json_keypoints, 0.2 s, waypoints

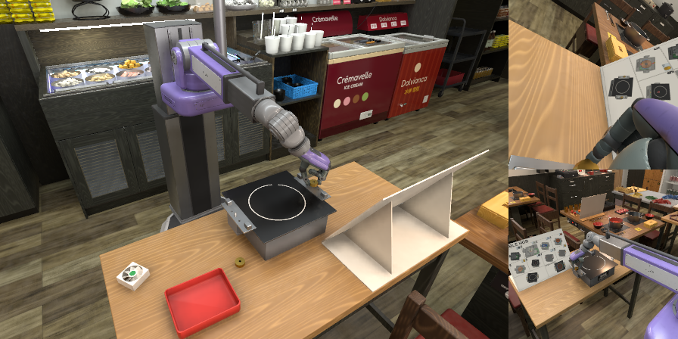R 715 66 114, 0 -2 -100, 51 86 -1, 4, tips 15 29 122, 15 65 123, 7 32 72, -8 29 65, -17 31 57. Base. Camera 1265 -534 668, -70 47 -54, 56 83 0
{"arm": {"points": [714.6, 68.2, 233.6, 708.7, 56.0, 113.7, 721.0, 76.6, 113.4], "thumb": [15.4, 29.2, 121.7], "index": [15.4, 64.7, 122.6], "middle": [6.9, 31.6, 71.5], "ring": [-8.1, 28.6, 65.5], "little": [-16.9, 31.0, 56.9]}, "base": [0.0, 0.0, 0.000]}

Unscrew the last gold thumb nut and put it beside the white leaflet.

{"arm": {"points": [714.8, 66.0, 234.0, 714.7, 55.6, 114.0, 715.1, 75.6, 113.9], "thumb": [15.9, 42.3, 117.6], "index": [17.3, 50.6, 119.7], "middle": [6.9, 31.4, 71.2], "ring": [-8.2, 28.7, 64.2], "little": [-16.7, 31.2, 57.1]}, "base": [0.0, -0.1, 0.000]}
